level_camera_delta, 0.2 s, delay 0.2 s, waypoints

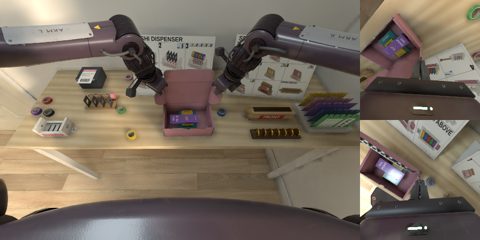R 158 456 448, -16 95 28, 76 -6 64, 2. L -88 456 444, 15 95 28, -78 -6 62, 2. Base. Head 0 56. Camera 640, 0 83 56, 100 0 0

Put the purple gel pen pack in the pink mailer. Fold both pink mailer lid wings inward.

R495503491505521502498 L506503490505479498498 B500500500 E501500
